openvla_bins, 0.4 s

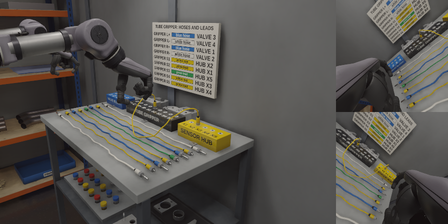R -88 -28 785, 10 96 27, 80 -24 55, 32, tips 16 14 110, 24 79 112, 5 43 74, -11 40 66, -27 38 59. L -452 -166 1190, -4 91 42, -73 27 -63, 32, tips 15 -14 110, 24 -79 112, 5 -43 74, -11 -40 66, -27 -37 59. Base. Camera 1309, 1 -95 -32

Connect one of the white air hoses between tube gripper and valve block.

128 166 105 86 141 100 117 128 123 137 128 134 136 128 128 128 128 128 128 128 128 128 96 153 143 165 113 162 118 128 133 136 128 122 136 128 128 128 128 128 128 128 128 128 128 128 128
